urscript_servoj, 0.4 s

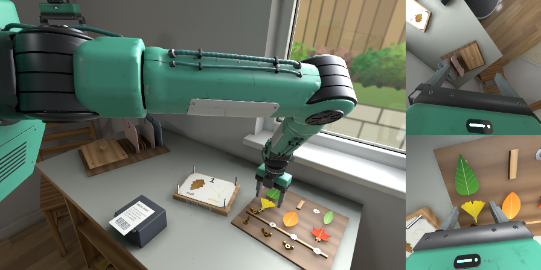R joints 70 83 -117 78 -81 44 33, 389 -701 37, 0 1 -100, -66 -75 -1, 74. L joints 114 16 -93 80 112 -98 65, 607 18 541, 0 0 -100, 0 100 0, 110. Torso joints 820. Base. Camera -252 -444 614, 90 -1 -45, -1 -100 1
servoj([1.2276, 1.4512, -2.0341, 1.3681, -1.4100, 0.7747, 0.5799]) # right
rq_move(84) # right
servoj([1.9822, 0.2859, -1.6217, 1.3969, 1.9482, -1.7021, 1.1268]) # left
rq_move(0) # left
set_torso([0.820])
set_base([0.000, 0.000, 0.0000])

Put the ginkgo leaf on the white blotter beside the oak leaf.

servoj([1.2510, 1.4242, -2.1005, 1.3426, -1.3759, 0.7362, 0.5671]) # right
servoj([1.9815, 0.2868, -1.6220, 1.3996, 1.9478, -1.7009, 1.1283]) # left
set_torso([0.821])
set_base([0.000, 0.000, -0.0001])
